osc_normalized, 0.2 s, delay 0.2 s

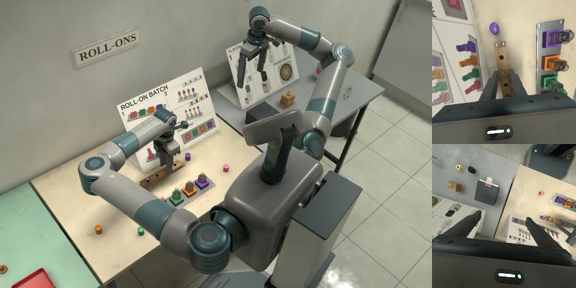R 454 -484 1117, 0 -1 -100, 0 100 -1, 128. L 541 -79 845, 0 0 -100, -99 17 0, 32. Base. Camera -239 694 2137, 40 -56 -72, -78 -63 6

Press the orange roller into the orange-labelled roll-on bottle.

[0.000, 0.000, 0.000, 0.000, 0.000, 0.000, -1.00, 0.000, 0.000, 0.000, 0.000, 0.000, 0.000, 0.49, 0.000, 0.000, 0.000]
